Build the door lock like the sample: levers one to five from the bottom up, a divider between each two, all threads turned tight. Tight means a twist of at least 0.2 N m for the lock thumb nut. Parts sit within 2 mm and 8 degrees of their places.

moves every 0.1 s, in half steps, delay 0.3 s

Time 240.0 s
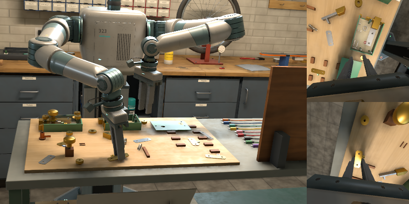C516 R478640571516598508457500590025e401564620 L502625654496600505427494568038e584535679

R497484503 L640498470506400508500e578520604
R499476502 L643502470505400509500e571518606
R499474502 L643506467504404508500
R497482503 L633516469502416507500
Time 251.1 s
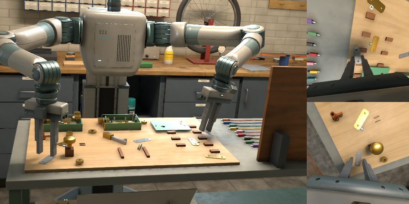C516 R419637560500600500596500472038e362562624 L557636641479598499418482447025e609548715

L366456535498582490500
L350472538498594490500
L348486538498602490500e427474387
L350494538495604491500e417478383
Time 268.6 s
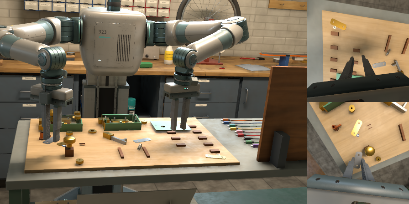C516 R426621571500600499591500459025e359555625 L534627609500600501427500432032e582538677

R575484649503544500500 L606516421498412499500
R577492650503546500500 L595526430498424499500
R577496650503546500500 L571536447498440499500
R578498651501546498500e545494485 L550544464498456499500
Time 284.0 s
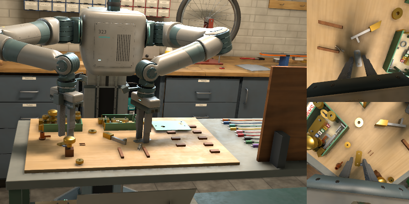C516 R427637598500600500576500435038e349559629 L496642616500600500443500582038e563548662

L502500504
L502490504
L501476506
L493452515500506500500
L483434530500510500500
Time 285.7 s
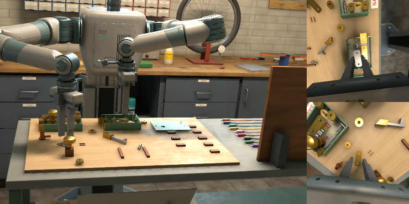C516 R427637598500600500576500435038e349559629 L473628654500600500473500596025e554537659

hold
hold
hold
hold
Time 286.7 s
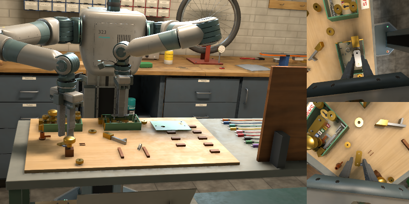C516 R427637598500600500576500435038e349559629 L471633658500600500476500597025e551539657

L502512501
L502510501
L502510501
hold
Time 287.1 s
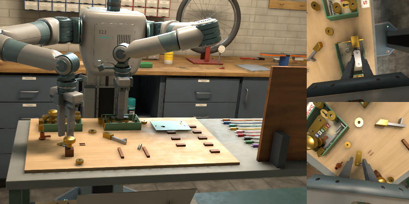C516 R427637598500600500576500435038e349559629 L470635659500600500476500597025e550541657

L500504503
hold
hold
R503504503 L500500503500502503510
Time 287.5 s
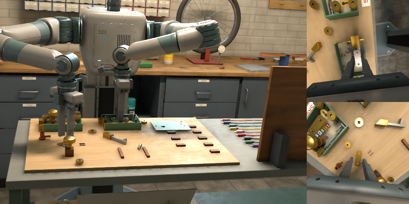C516 R427637598500600500576500435038e349559629 L470636658500600500476500597025e550542657

R503512503 L500500503500502503507
R503520503
R503526503 L502496504500500500500
R503522503 L503486503
R503516503 L506474499
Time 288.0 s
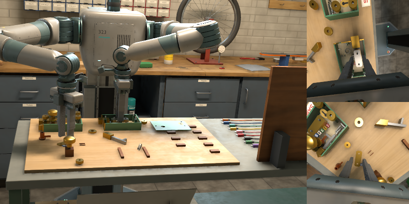C516 R427638598500600501576500435038e349560629 L470636658499600500476500597032e551542657

R502508501 L514456489500502500500
L527446473500506500500
R500500503 L551450444500510500500
R500500503499500502477 L574464418500514500520e566484536
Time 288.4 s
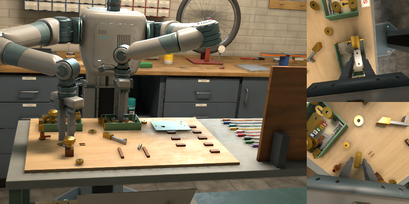C516 R427641598500600501576500435038e349562629 L471634658500600500476500597032e552540657

R500498503 L592478400500518500500e572496538
L602488390500522500500e568506537
L605494387500524500500e559512532
L606498385498524499500
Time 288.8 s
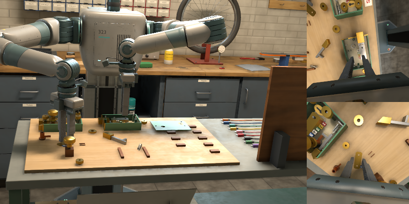C516 R427642598500600500576500435025e349562629 L479627649500600500482500598046e561537663

L606498385498524499500
R500496503 L606500385498526499500
R500486503 L604498388498524499500
R503470505500502500500 L600500390498524499500
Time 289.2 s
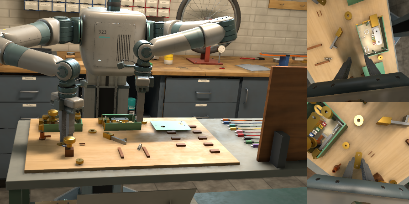C516 R427642598500600500576500435025e349562629 L495626630499600501495499600052e570539668

R515444520498508499500 L592500400498520499500
R532426544498514499500 L582502412498516499500
R553426577500524500500e527462489 L565508429497512500500e494520492
R575438607500530500500e546466481 L551514446497510500500e489520488
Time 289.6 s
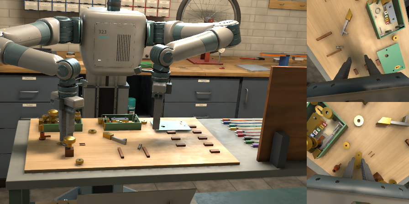C516 R428639598499600500576500435025e349560629 L512627612500600501508499600052e573542669

R588458626503536500500e561476475 L535516464
R595474637503540500500 L520516478498504499500
R597486638503544500500 L508512491
R597494641501544498500 L503506497
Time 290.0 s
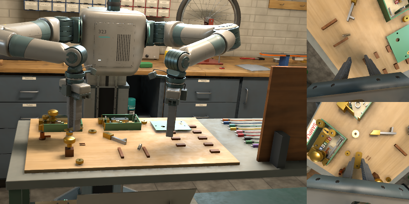C516 R436629610500600499567499426025e354555627 L522628601499600501515499599052e572545668

R597498641500544500500
R595500639501540498500 L500498503498500499500
R590502630501536498500
R580504617501530498500
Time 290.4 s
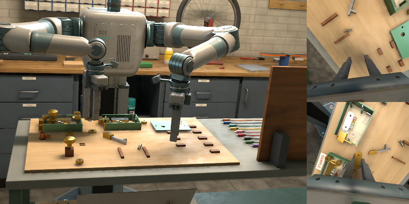C516 R451626631500600499548500412025e370554622 L524630598500600501516499599052e572547668

R564514593501524498500e599510493
R547522572501518498500
R529528544
R514526524
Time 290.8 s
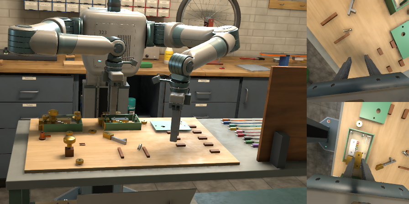C516 R466627651500600499530499405025e390555619 L524630598500600500516500599052e572546668

R504516508500502500500
R500508503
R499502502
hold
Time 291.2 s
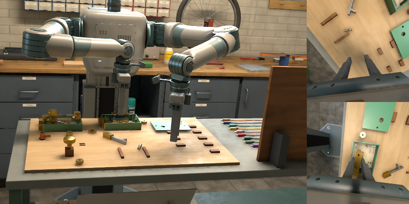C516 R471631659500600500524500403025e396557619 L524630598500600500516500599052e572546668

hold
hold
hold
R497498500 L496498502
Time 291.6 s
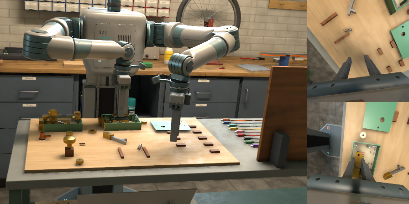C516 R471632659500600500524500403025e397558619 L524630598500600500516500599052e572546668

hold
R497498500
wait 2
R497500500
R497504500
R497508500
R499512502
R499512502
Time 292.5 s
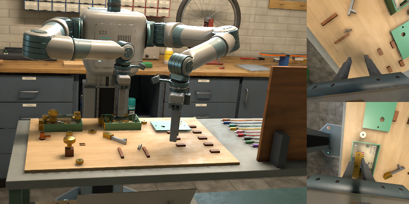C516 R470632658500600500524500403025e396558619 L524630598500600500516500599052e572546668

R497512503
R499510502
R497510503
R499508502
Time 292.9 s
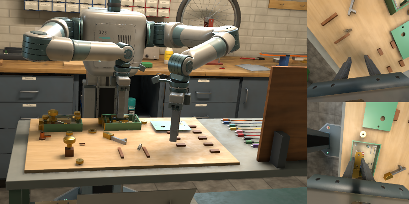C516 R470634658500600500524500403025e396559619 L524630598500600500516500599052e572546668

hold
hold
hold
R499500502500500500510
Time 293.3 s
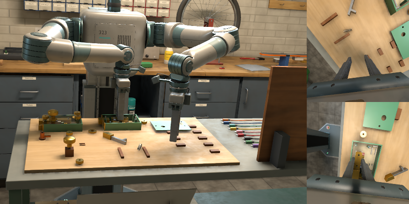C516 R470636658500600500524500403025e396561619 L524630598500600500516500599052e572546668

R499500502500500500507
hold
hold
hold
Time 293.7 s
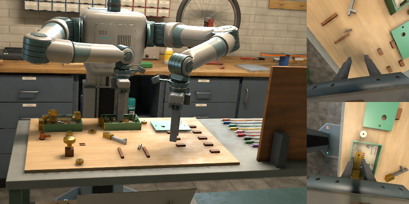C516 R470636658500600500524500403032e396561619 L524630598500600500516500599052e572546668

R499498502
R499494502
R499482502
R496468499500498500500
R480450486500488500500
R461438468500474500500
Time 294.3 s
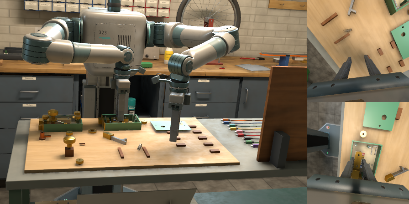C516 R470635658500600500524500403032e396560619 L524630598500600500516500599052e572546668

R429442442500456500500
R401456419500440500496e362468514
R381474403500426500500
R373486397500416500500
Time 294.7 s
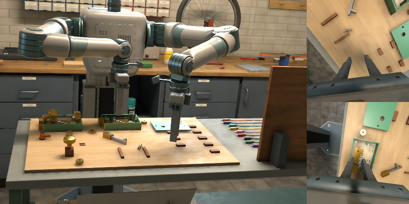C516 R466627654500600500535500406032e389554619 L524630598500600500516500599052e572546668

R370494394500410500500
R370496394499406502500
R370498394499404502500e363504554
R370498394499402502500e383502555
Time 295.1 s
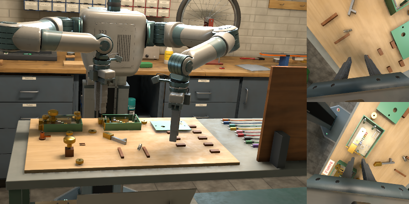C516 R447624638501600500571500429028e363553624 L524630598500600500516500599052e572546668

R370500394499406502500e396502555
R373502397499410502500e411506552
R382510404497422500500e425508547
R396518415497434500500
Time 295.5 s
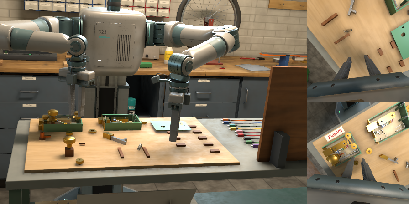C516 R423624618500600501598500481028e342553633 L524630598500600500516500599052e572546668

R419530434499450502500
R443540453499462502500
R467540473499476502500
R486532489
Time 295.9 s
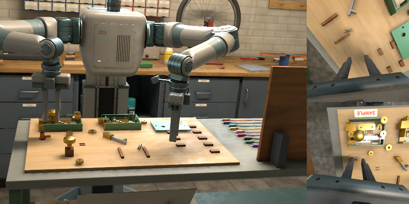C516 R408627606501600501599499513028e330555640 L524630598500600500516500599052e572546668

R497518497
L500498503
hold
hold
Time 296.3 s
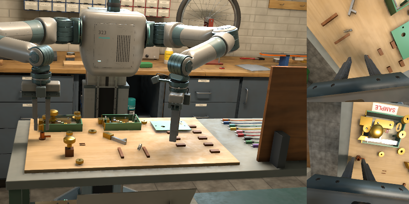C516 R404633602500600500597500523028e329558641 L524630598500600500516500599052e572546668

hold
hold
R503498503
R505498504
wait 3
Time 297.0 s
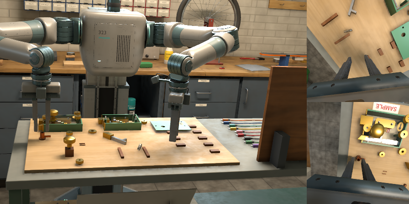C516 R404633602500600500597500523028e329558641 L524630598500600500516500599052e571546667

hold
R502502504
R502510504e505502497
R502518504e507500495
R500522503e505506497
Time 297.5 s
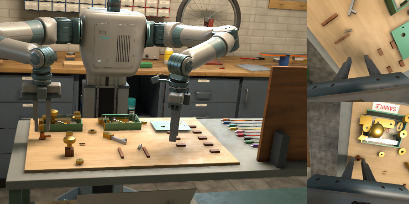C516 R405633602500600500597500523028e329558641 L524630598500600500516500599052e571546667

R500520503
R502514501
hold
R502502501
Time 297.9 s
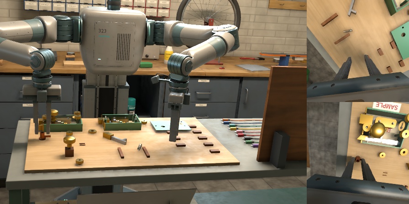C516 R405637602500600500597500523028e329558641 L524630598500600500516500599052e571545667

hold
R500498503499500502480
hold
hold
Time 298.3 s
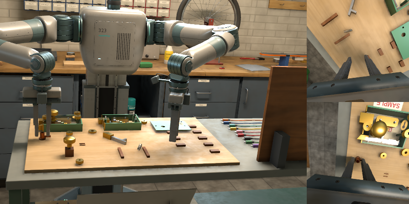C516 R405638602500600500597500523028e330559641 L524630598500600500516500599052e571545667

hold
R502492501
R500480503
R508462506498500499500
R519440515
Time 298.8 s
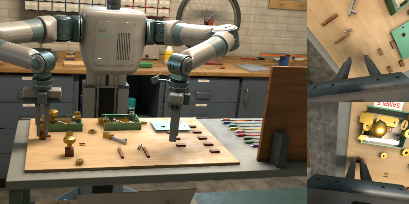C516 R405638602499600500597501523015e330559640 L524630598500600500516500599052e571545667

R540428533498500499500
R570430554497500500500
R596444573496500499500e553472463 Le494504495
R614462585496500499500e568478455
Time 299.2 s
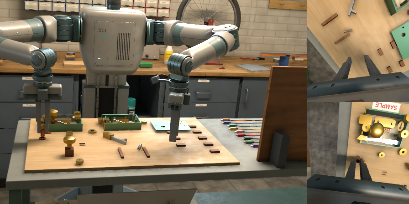C516 R406632603500600499597500523015e330556640 L524630598500600500516500599052e571545667

R620476590496500499500e583486449
R620488593496500499500e598490446
R622492594494498498500
R622496594494498498500
